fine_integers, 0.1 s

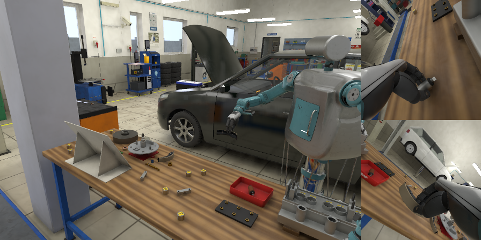R 450 -202 207, 27 24 -93, 70 62 36, 1, tips 16 39 124, 24 55 125, 7 56 125. L 328 603 23, -20 3 -98, -97 14 20, 19, tips 16 -27 124, 24 -62 125, 6 -61 125. Base. Camera 873 1098 715, -8 -95 -31, -100 8 1
44978,-20227,20739,12132,26874,5010,142,1552,3891,12449,2402,5512,12515,708,5555,12536,32817,60329,2269,19604,-22715,-2374,1915,1552,-2740,12392,2400,-6163,12484,647,-6147,12499,0,0,0

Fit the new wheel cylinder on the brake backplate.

44940,-20217,20793,12129,26864,5032,0,1876,5794,11668,2184,4572,12125,584,4573,12044,32865,60277,3269,19599,-22718,-2369,457,1636,-4508,11883,2267,-5336,12212,595,-5207,12096,3,-5,0
